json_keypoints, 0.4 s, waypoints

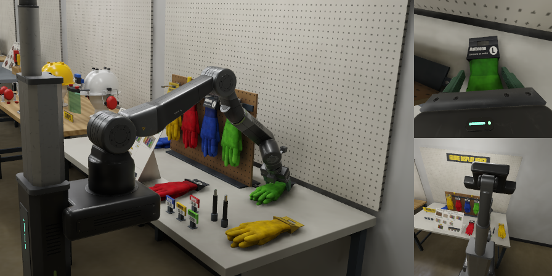R 836 40 29, 55 29 -79, 39 -92 -7, 85. Base. Camera -533 -1320 718, 57 78 -25, 81 -58 4
{"arm": {"points": [771.0, 5.1, 123.4, 815.7, 88.5, 32.8, 857.0, -8.2, 25.5]}, "base": [0.0, 0.0, 0.000]}

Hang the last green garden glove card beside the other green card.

{"arm": {"points": [761.7, -30.5, 123.2, 807.0, 51.9, 32.1, 847.7, -44.6, 25.4]}, "base": [0.0, 0.2, 0.000]}
